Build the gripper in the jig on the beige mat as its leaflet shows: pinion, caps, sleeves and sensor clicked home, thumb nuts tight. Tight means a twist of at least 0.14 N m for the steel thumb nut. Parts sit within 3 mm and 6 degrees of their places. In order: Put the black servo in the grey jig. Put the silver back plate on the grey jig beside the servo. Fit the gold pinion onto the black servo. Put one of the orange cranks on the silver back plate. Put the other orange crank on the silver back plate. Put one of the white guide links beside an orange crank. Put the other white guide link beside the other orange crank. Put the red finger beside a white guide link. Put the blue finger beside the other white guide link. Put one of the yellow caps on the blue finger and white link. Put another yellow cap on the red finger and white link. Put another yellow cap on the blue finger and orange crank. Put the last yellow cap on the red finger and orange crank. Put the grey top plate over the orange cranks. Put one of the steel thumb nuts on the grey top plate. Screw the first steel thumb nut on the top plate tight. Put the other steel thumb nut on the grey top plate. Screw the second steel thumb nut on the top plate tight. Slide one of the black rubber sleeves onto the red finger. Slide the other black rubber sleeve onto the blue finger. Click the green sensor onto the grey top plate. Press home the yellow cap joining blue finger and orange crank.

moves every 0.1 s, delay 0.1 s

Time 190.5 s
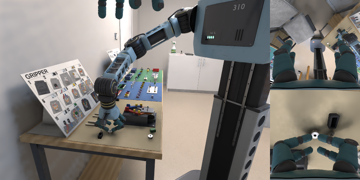C520 R474600398502598521401500512010t519487610i519513609m481512609r481488609e501516451 L495490323500600500450500587111t519566631i519434631m481434631r481566631e568457316

Rt500499499i500499499m500495500r500505500
Rm500495500r500505500
Rt500501499i500499499m500500499r500500499
R502500500t500503499i500496498m500499498r500502498
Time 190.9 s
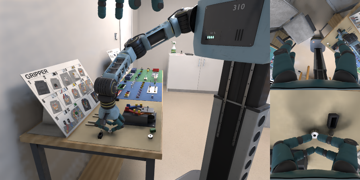C520 R474600398502598521401500512010t519487609i519512609m481507609r481493609e501516451 L495490323500600500450500587111t519566631i519434631m481434631r481566631e568457316

Rt500505498i500494497m500497496r500504496
Rt500505497i500492496m500495496r500505496
R502499500
R501495501
R501488501
R501474501
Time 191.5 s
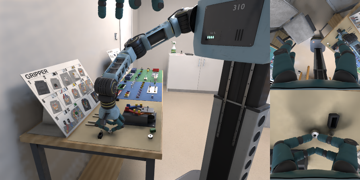C520 R474600398502598521401500512009t519487609i519513610m481506607r481494607e501515452 L495490323500600500450500587111t519566631i519434631m481434631r481566631e568457316

R504462501500498500500
R511451506500492500500
R521449513500483500500
R535460523500470500500
